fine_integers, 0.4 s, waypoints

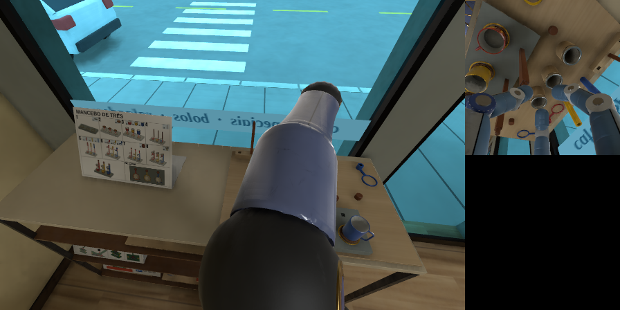R 424 38 259, 23 -1 -97, 97 1 23, 27, tips 0 -22 147, 19 10 147, -19 10 147. Base. Camera 20 161 698, 69 9 -71, 12 -99 0
42358,3809,25938,20852,21024,2274,2730,0,-2177,14694,1882,1046,14733,-1912,1015,14712,0,0,0

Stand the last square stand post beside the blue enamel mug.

55267,9666,26841,20957,21094,2208,2740,0,-2118,14695,1882,1046,14633,-1881,1072,14712,-2,-14,-1
